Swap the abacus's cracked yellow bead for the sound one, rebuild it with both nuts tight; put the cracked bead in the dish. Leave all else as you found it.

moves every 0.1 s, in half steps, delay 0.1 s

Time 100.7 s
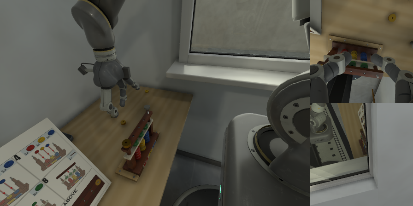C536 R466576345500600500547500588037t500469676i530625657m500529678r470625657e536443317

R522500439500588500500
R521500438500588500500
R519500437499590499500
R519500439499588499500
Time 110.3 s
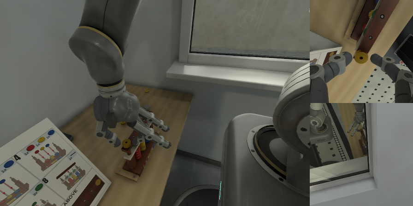C536 R475586319500600500599500486035t500470676i530625657m500528678r470623659e535440304

hold
hold
Rt500506500m500494500r500502498
Rt500501500m500499500
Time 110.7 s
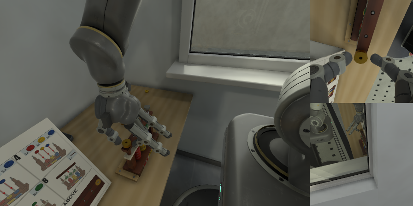C536 R475586319500600500599500483030t500472676i530625657m500526678r470622659e535440304

Rt500503499i500498502m500495499r500501499
Rt500504500i500500499m500496500r500503497
Rr500503497
Ri500501499m500497501
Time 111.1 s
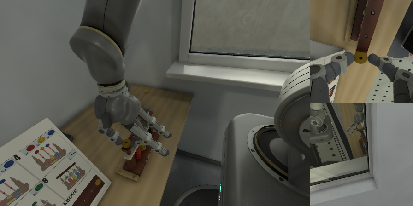C536 R475586319500600500599500483025t500475675i530622660m500522677r470622660e535440304

Rt500498500m500496500
Rt500501499m500498499r500503497
R500500500t500505498i500500499m500493497r500501499
Rt500509498i500495504m500489496r500496503
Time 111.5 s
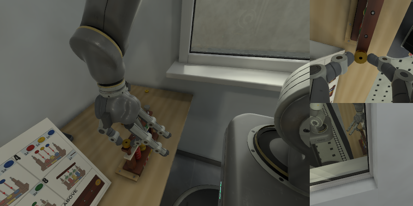C536 R475586319500600500599500483022t500475675i530620661m500521677r470620661e535440304

R500500500500490500500t500509498i500492506r500493505
R500498500500462500500i500493505m500489496r500493505
R500498500500434500500i500496503r500496503e505500512
R500500500500412500500i500499500
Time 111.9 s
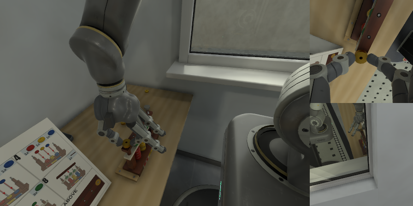C536 R475586319500600500599500511021t500476675i530608671m500521677r470608671e536440305

R501500501500400500500i500501499r500501499
R500500500500396500500
R500500500500396500500
R500498500500394500500e510502519
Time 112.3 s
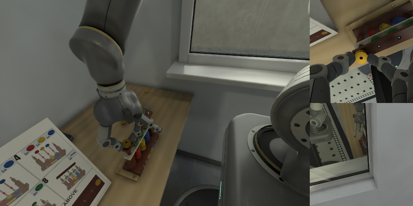C536 R475586320500600500563500578021t500476675i530604673m500521677r470604673e537441308

R500498500500394500500
R500500500500396500500
R500500500500396500500
R500500500500396500500
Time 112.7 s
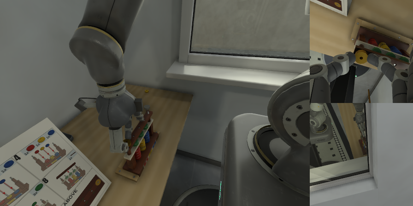C536 R475586320500600500488500599021t500477675i530604673m500521677r470604673e538441312

R500500500500394500500e509506526
R500500500500394500500
R500498500500394500500
R499500499500392500500
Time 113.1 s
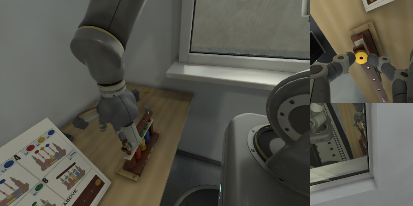C536 R475586320500600500420499559021t500477675i530604673m500521677r470604673e540442317

R500500500500390500500e512512538
R500498500499390499500
R501500499500390500500
R500500497500390500500
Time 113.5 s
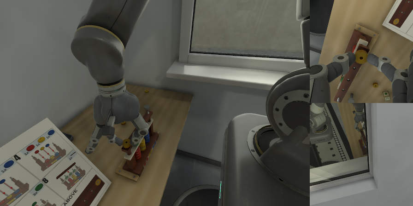C536 R475586320500600500402500479021t500477675i530604673m500521677r470604673e543445325

R501498499501392499500e511520545
R500500500500390500500
R500500500500390500500
R501500499500390500500
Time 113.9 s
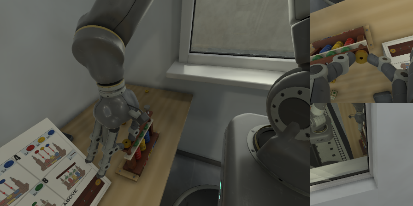C536 R475586319500600500450500413021t500477675i530604673m500521677r470604673e546450335

R501500499500392500500
R501500499500394500500
R501500499500406500500e509526538
R500500500500422500500
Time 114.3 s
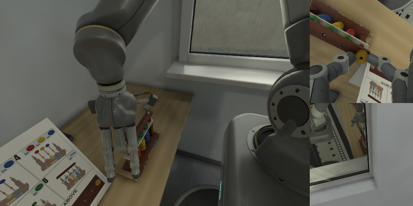C536 R475586319500600500527500404021t500476675i530604673m500521677r470604673e548455344

R500500500500446500500
hold
R500500500500496500500
hold
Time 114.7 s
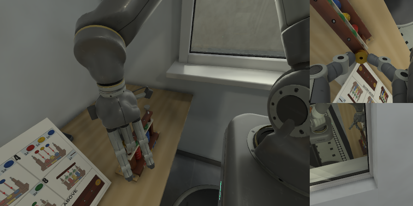C536 R475586319500600500549500413021t500476675i530604673m500521677r470604673e549457346

hold
R500500500500504500500t500503499i500502499m500495499r500502499
R500500500500506500500t500499500i500501500m500501500r500501500
R500500500500518500500t500498500m500502500
R500500500500534500500t500497500m500503500
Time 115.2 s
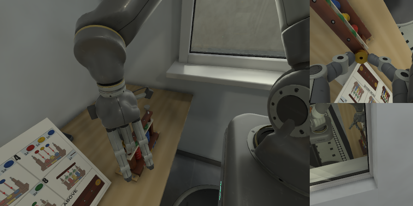C536 R475586319500600500543500410024t500475676i530604673m500522678r470604673e548456345

R500500500500558500500t500496500i500499501m500503500r500499501
R501500499500586500500t500496500i500501499m500503500r500501499e491482474
R500500500500600500500i500506496m500503500r500506496
R500500500500604500500t500498500i500513491r500513491
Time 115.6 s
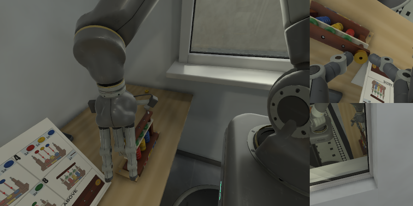C536 R475586319500600500485500401032t500471676i530605672m500526678r470605672e547452340

R500500500500606500500i500514490m500502500r500514490
R500500500500606500500i500511491r500512491
R499498501500608500500i500509492r500509492
R500498500500610500500r500506495e491484462
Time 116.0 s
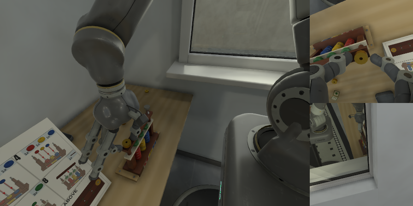C536 R475586319500600500417500444035t500470676i530620661m500528678r470621660e544447329

R500500500499608501500i500504496r500504497
R501500501499608501500i500502498r500505496
R500500500500608500500r500503498
R500500500500608500500
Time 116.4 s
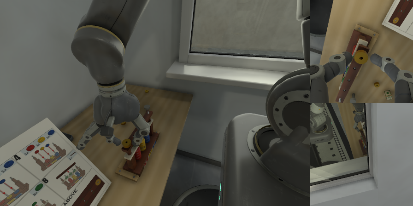C536 R475586319500600500403500524035t500470676i530624657m500528678r470624657e541444321

R500500500500608500500i500501500e490492472
R501500501500610500500
R500500500500610500500
R499500499500606500500
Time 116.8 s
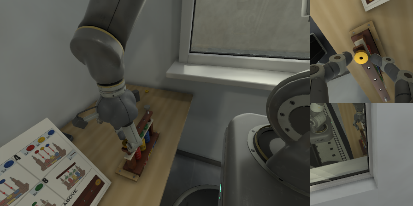C536 R475586320500600500453500588035t500470676i530625656m500528678r470624658e539442314

R500500500500604500500
R501498501500604500500e498496482
R501500499500604500500
R500500500501604501500
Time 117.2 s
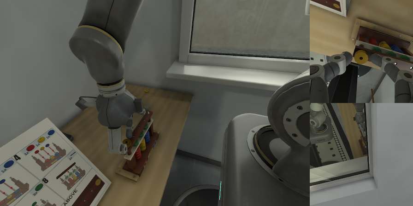C536 R475586320500600500532500595035t500470676i530625657m500528678r470624658e538441310

R500500500501604501500
R501500499500604500500
R501500499500604500500
R500500500500602500500e497498492
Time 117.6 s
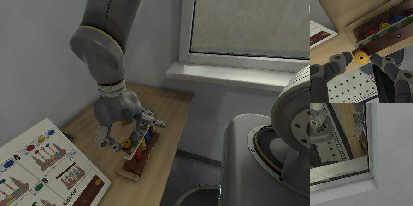C536 R475586319500600500590500543035t500470676i530625657m500528678r470623658e536440306

R500500500500590500500
R501500501500574500500
R500500500500542500500
R500500500500514500500
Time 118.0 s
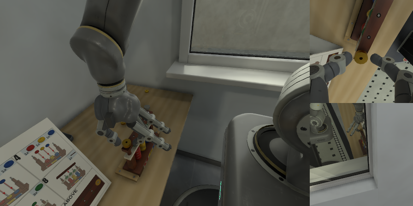C536 R475586319500600500599500490035t500470676i530625657m500528678r470623658e536440304

hold
hold
Rt500503500m500497500
Rt500510500m500490500
Rt500503499i500499501m500496499r500500499
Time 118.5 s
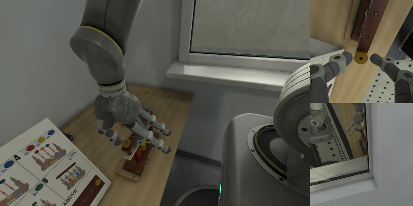C536 R475586319500600500599500490032t500471676i530625657m500526678r470623658e536440304

Rt500501500i500499500m500499500r500501499
Rt500501500m500498500
Rt500506499i500499501m500492498r500502499
Rt500509497i500497502m500487496r500497503
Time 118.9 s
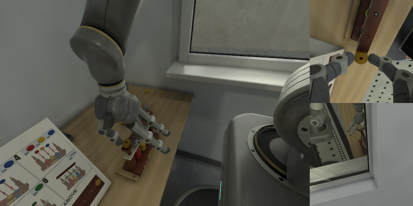C536 R475586320500600500599500490025t500474676i530620661m500522678r470622660e536440304

Rt500509497i500494504m500487496r500492506
R500498500500496500500i500492506r500492506
R500498500500474500500i500492506r500492506
R500500500500446500500i500492505r500492505
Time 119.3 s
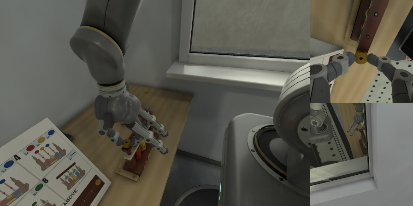C536 R475586320500600500600500493022t500476675i530614666m500521678r470615665e536440304

R500500500500420500500i500492505r500492505
R500498500500402500500i500492505r500492505
R500498500500396500500i500492505r500492505e508502518
R500500500500396500500r500492504
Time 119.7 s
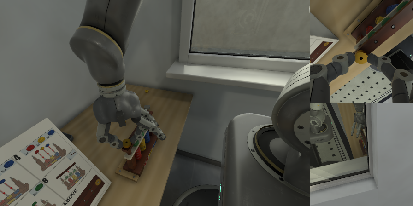C536 R475586320500600500584500554022t500476675i530604672m500521678r470605671e537441307

R500500500500396500500
R500498500500394500500r500496502
R500498500500394500500r500496502
R500500500500396500500e508504524
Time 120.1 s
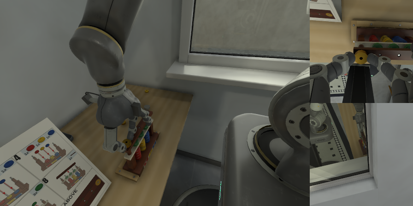C536 R475586320500600500519500598022t500476675i530599675m500521678r470598675e538441310

R500500500500396500500
R500500500500394500500
R501498499500392500500
R500498500499392499500e510508531
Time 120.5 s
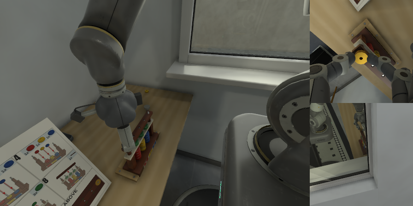C536 R475586320500600501442499581021t500476675i530599675m500521678r470595676e540442315

R500500500499392499500
R500500500500390500500
R501498499500390500500e512512538
R501500499500390500500
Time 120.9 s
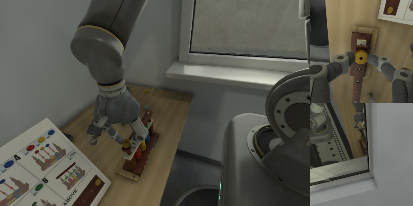C536 R475586319500600500401500511022t500476675i530599675m500521678r470595676e542444323

R500500500500390500500
R501498499500392500500
R500500500500392500500e514522547
R500500500500390500500
